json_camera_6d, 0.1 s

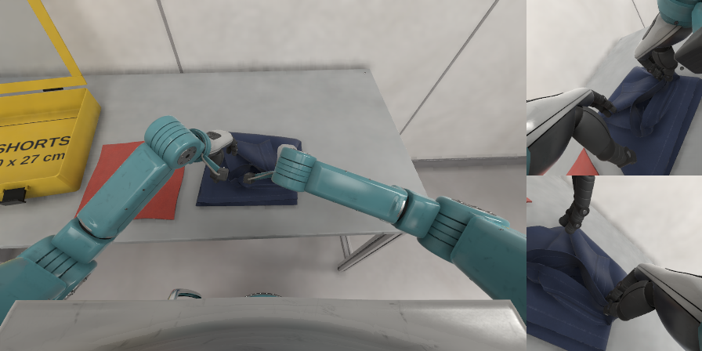R 55 -4 648, 0 50 86, 13 -86 50, 0, tips 13 37 125, 22 48 125, 3 48 125. L -100 -29 609, 0 53 85, -36 79 -50, 78, tips 15 -1 124, 21 -93 126, 4 -93 125. Base. Head 0 58. Camera 603, 0 -53 -85
{"right": {"position": [0.055, -0.004, 0.648], "rotation": [-0.991, -0.112, 0.068, 0.131, -0.856, 0.500], "gripper": 0.000, "thumb": [0.013, 0.037, 0.125], "index": [0.022, 0.048, 0.125], "middle": [0.003, 0.048, 0.125]}, "left": {"position": [-0.100, -0.029, 0.609], "rotation": [0.935, 0.303, -0.186, -0.356, 0.789, -0.500], "gripper": 0.078, "thumb": [0.015, -0.001, 0.124], "index": [0.021, -0.093, 0.126], "middle": [0.004, -0.093, 0.125]}, "base": [0.000, 0.000, 0.000], "head": [-0.001, 1.012]}

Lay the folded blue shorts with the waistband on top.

{"right": {"position": [0.057, -0.004, 0.638], "rotation": [-0.999, -0.033, 0.013, 0.036, -0.888, 0.458], "gripper": 0.000, "thumb": [0.019, 0.075, 0.106], "index": [0.017, 0.024, 0.112], "middle": [0.005, 0.035, 0.118]}, "left": {"position": [-0.100, -0.029, 0.609], "rotation": [0.935, 0.303, -0.186, -0.356, 0.789, -0.500], "gripper": 0.078, "thumb": [0.015, -0.001, 0.124], "index": [0.021, -0.093, 0.126], "middle": [0.004, -0.093, 0.125]}, "base": [0.000, 0.000, 0.000], "head": [-0.001, 1.012]}
